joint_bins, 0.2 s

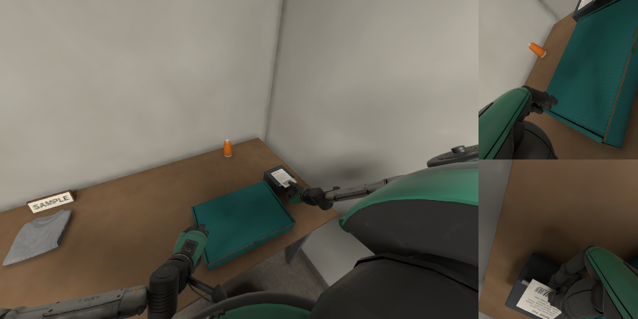R joints 46 78 -101 94 -25 -24 -58, 423 -482 79, 98 -14 -15, -15 2 -99, 0, tips 15 41 124, 24 51 126, 6 52 124, -10 43 55, -22 42 50. L joints 64 36 -114 127 0 -69 75, 301 -2 137, 21 7 -97, -77 62 -12, 96, tips 15 12 122, 21 -106 124, 4 -106 126, -13 -106 121, -28 -104 102. Torso joints 420. Base. Head -26 41. Camera 78 -37 688, 67 -33 -66, -43 -90 0

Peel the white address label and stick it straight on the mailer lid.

132 129 126 130 140 129 117 0 128 128 128 128 128 128 128 128 128 128 128 128 128 128 128 128 128 128 128 128 128 128 255 128 128 128 128 128 128 128 128 128 128 128 128 128 128 128 128 128 128 128 128 128
